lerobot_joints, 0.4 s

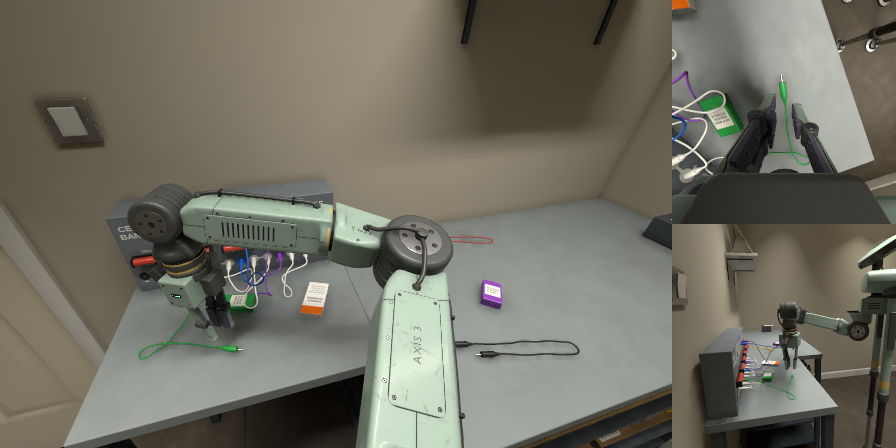R joints 4 102 -79 108 106 -102 -166, 519 338 72, 0 -9 -100, -100 -2 0, 20. Torso joints 566. Base. Camera 242 24 517, 82 23 -53, 27 -96 0
{"j1.pos": 4.4, "j2.pos": 101.5, "j3.pos": -78.6, "j4.pos": 107.7, "j5.pos": 105.7, "j6.pos": -102.0, "j7.pos": -165.5, "grip.pos": 17, "t1.pos": 565.6, "forward.pos": 0.0, "left.pos": 0.0, "turn_left.pos": 0.0}

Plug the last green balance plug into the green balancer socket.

{"j1.pos": 6.5, "j2.pos": 98.5, "j3.pos": -80.0, "j4.pos": 111.0, "j5.pos": 102.1, "j6.pos": -98.7, "j7.pos": -168.2, "grip.pos": 19, "t1.pos": 567.1, "forward.pos": 0.2, "left.pos": 0.2, "turn_left.pos": 0.0}
